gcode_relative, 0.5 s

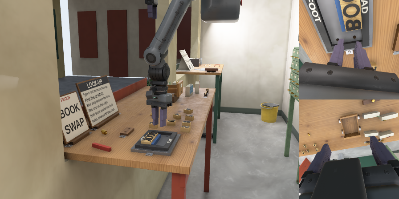R 446 -294 550, 0 0 -100, 0 -100 0, 94. L 202 460 67, 0 0 -100, 94 -34 0, 26. Base. Camera -73 1505 395, 28 -94 -21, -96 -29 -1

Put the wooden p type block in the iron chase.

T2 G91 G1 X6.2 Y-130.2 Z-2.8 A-0.1 B0.0 C-34.5 S36.0
